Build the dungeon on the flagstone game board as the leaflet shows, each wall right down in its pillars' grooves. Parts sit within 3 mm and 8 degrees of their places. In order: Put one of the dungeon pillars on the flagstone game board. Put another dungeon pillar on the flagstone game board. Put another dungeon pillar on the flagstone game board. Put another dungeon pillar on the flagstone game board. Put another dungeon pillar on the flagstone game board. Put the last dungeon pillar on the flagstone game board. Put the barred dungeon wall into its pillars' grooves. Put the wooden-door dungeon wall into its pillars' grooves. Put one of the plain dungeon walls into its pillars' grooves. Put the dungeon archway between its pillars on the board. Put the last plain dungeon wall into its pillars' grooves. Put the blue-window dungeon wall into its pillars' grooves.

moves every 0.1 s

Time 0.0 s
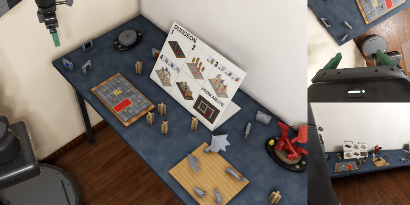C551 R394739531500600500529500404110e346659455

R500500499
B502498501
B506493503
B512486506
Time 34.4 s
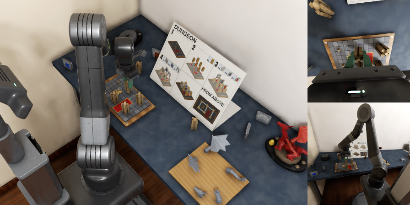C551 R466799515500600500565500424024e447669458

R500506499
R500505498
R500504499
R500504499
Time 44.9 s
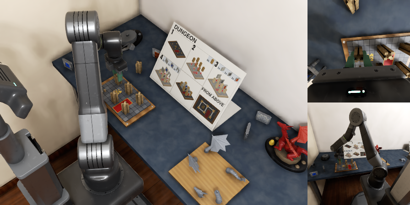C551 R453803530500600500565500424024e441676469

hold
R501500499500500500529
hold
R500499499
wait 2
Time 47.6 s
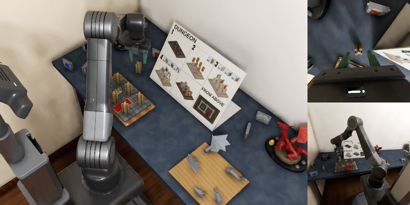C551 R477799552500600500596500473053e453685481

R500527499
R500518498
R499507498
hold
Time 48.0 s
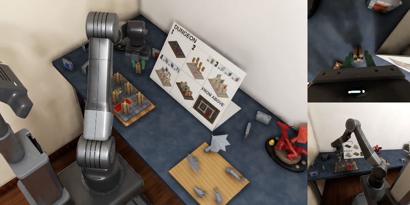C551 R477807552500600500596500472036e453689485

R500499499
R500499499500500500465
R500499499
R500499499
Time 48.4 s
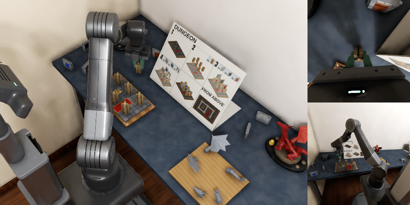C551 R477807552500600500596500472024e453689485

hold
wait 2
R500479499500498500500
R498458498500494500500
R492447492500486500500
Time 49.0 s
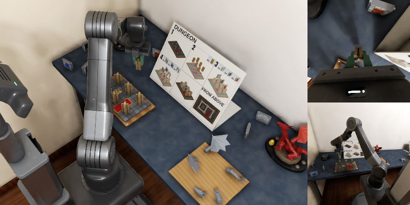C551 R477799552500600500597500476024e453685481

R483449484500480500500
R471461473500477500500
R462477464499476500500
R457490460499476500500
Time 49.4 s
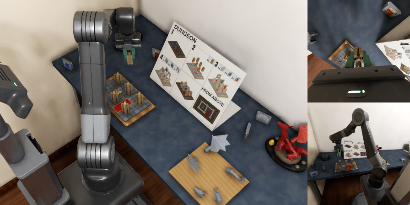C551 R465782542501600500600499509024e447673465

R455497459500476501500
R454502459500476501500
R456507460500476500500
R463519466499477500500
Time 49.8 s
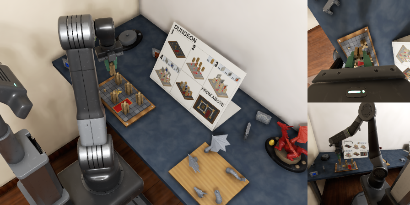C551 R446783524501600501590499544024e439667452

R473530474499479501500
R485534485500485501500
R495530493500491501500
R499518498500495500500
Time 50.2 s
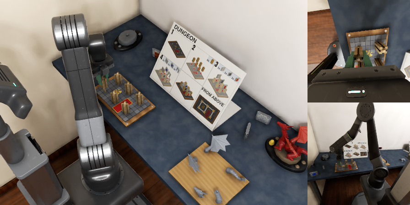C551 R438796517500600500577500564024e435669455

hold
hold
hold
hold
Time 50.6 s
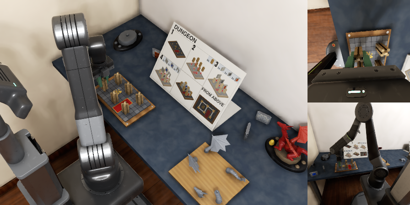C551 R438798517500600500576500565024e435669456

R501502499
R500504499
R500505499
R500505499
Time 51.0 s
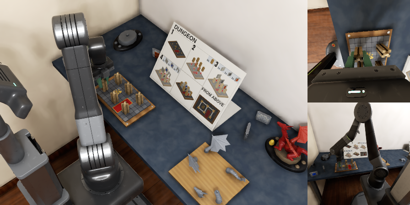C551 R438800517500600500576500565024e434670458

R501505499
R501505499
R500505500
R500505499500501500500
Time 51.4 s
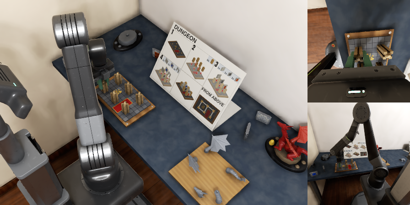C551 R438802517500600500576500565024e434671459

R500505499
R501503499
hold
hold
R500500499500500500529
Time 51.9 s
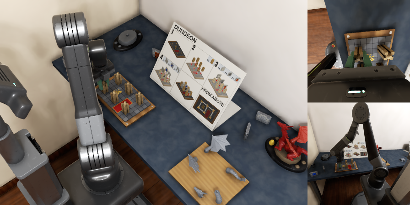C551 R438803517500600500576500565024e434671460

hold
hold
hold
hold
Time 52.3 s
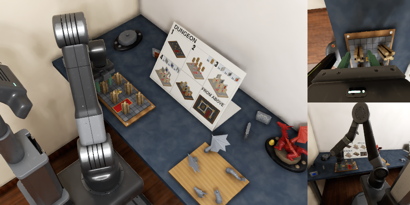C551 R438803517500600500576500565053e434671460

hold
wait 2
R501480500500501500488
R500463502500503501500
R495464512499510502500
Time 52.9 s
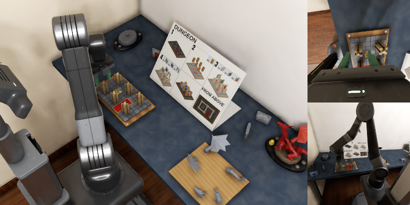C551 R437793518499600500579501562041e435668455

R489475526498518503500
R485486536497522504500
R484493539498522505500
R484498540498522505500
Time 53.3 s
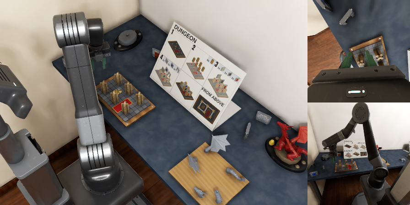C551 R431788534493600498594508533041e434671461

R485499541499523504500
R484499541500523504500
R484499541500522505500
R484499541500522506500
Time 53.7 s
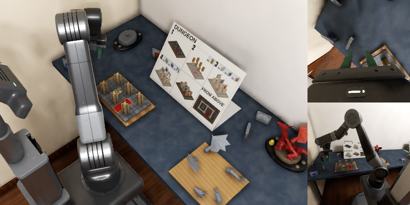C551 R424788552486599500599514500041e432679472

R484500541501522505500
R484499542502522505500
R484499542502522505500
R484499542502522505500
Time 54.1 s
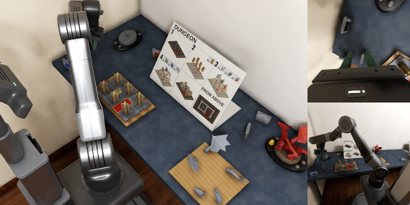C551 R416788571480598507592521467041e430687482

R484500542502522504500
R484501542503523504500
R485504541504522504500
R488511534504521504500
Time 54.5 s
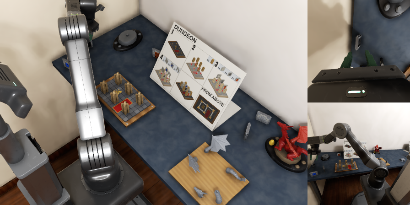C551 R410790589478596517575528440041e427697491

R491517526503518503500
R495512514502511502500
hold
hold
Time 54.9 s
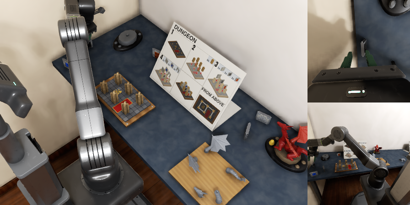C551 R408794595479595522565531431041e425703495

hold
R500517499
R499533499501500500483
R499536499
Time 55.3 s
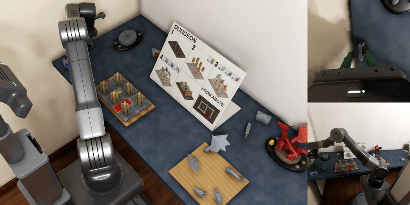C551 R408803595479595523565531431041e424706497

R500526498
R501514498
hold
hold
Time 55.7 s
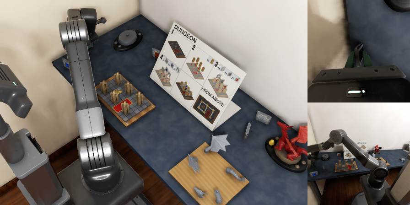C551 R408809594479595523565531431024e424709499

R500498499500501500477
R500499499
hold
hold
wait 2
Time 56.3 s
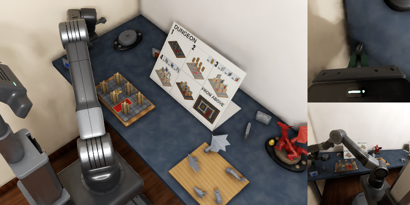C551 R408809594479595523565531430011e424709499

R500478498500500499500
R501456496499500498500
R507444487499500497500
R514447475498500495500
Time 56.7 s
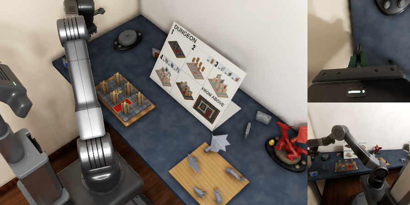C551 R410791591482596522566528430010e425701493

R523461460497501494500
R530479447497501494500
R534492441497501495500
R535498439497501495500
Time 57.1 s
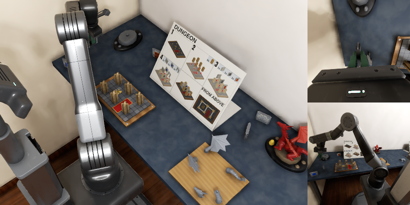C551 R423783569490598519566521428010e430683478

R535501439497501494500
R534500439497501494500
R534500439497501494500
R535500439497501494500
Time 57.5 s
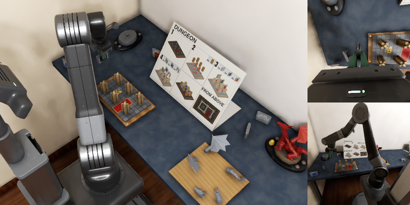C551 R438783543498599515567512427010e435671461

R535500439497501494500
R534500440497502494500
R533502443497502494500
R530504448497501495500
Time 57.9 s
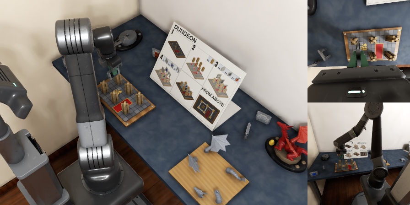C551 R452783518507599511566504425010e440664445

R523509459497501496500
R516512471498501497500
R509509485
R503503495500500499500
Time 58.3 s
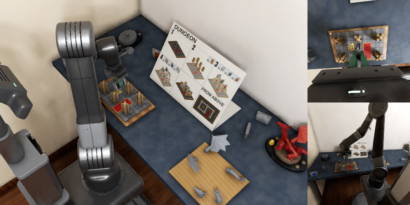C551 R458787508510599509565500424010e442662440

hold
hold
hold
R501502500501500501500
R501504500
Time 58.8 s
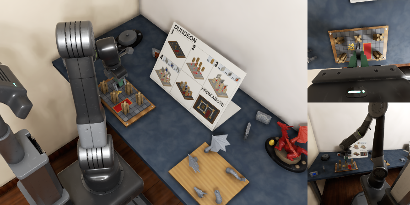C551 R458787508510599510565501424010e442662440

R501505500501500501500
R500505500
R499504499
R498503498
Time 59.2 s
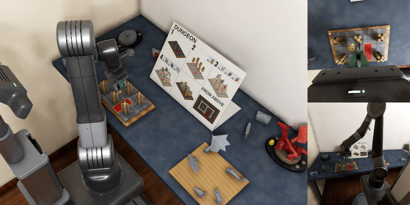C551 R458790508510599510565502424010e442663442

R499503498499500502500
R500504499498500503500
hold
R501501500499500501500
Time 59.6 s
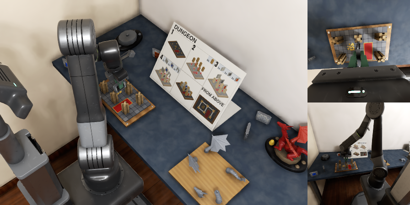C551 R458791508507599509565502424010e442663443

hold
hold
R502504500496500504500
R503510501493500508500
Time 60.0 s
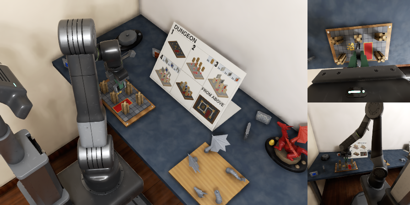C551 R458792508504600506565502424010e443664445

R502517501495500506500
R501522500
R500522499
R500519499
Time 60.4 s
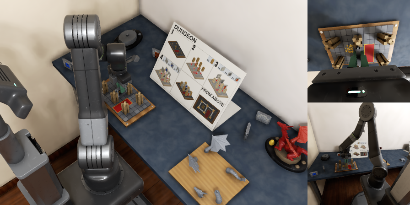C551 R458801509499600501565501424010e444668455

R500514499
R500509499
hold
hold
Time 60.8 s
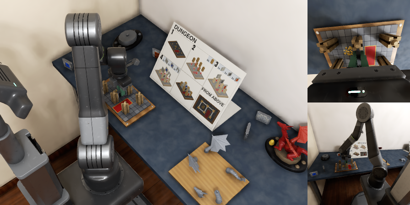C551 R458805509499600501565502424010e444669458

R500501499500500500530
R500500499
hold
hold
hold
